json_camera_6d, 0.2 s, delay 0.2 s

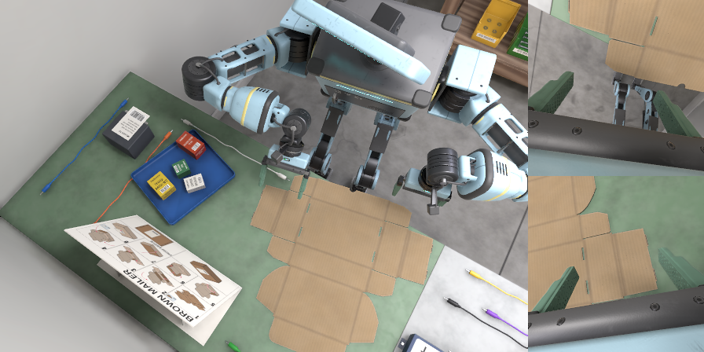R 50 36 1191, -19 86 47, -94 -30 17, 110. L 438 63 1158, 4 42 91, -94 -30 18, 110. Base. Camera 1232, -5 -41 -91
{"right": {"position": [0.050, 0.036, 1.191], "rotation": [-0.290, 0.411, -0.864, -0.938, -0.302, 0.171], "gripper": 0.110}, "left": {"position": [0.438, 0.063, 1.158], "rotation": [-0.351, 0.856, -0.379, -0.936, -0.305, 0.177], "gripper": 0.110}, "base": [0.000, 0.000, 0.000]}

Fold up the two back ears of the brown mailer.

{"right": {"position": [0.039, 0.060, 1.191], "rotation": [-0.314, 0.535, -0.785, -0.938, -0.301, 0.170], "gripper": 0.070}, "left": {"position": [0.431, 0.105, 1.149], "rotation": [-0.351, 0.851, -0.390, -0.936, -0.303, 0.182], "gripper": 0.070}, "base": [0.000, 0.000, 0.000]}
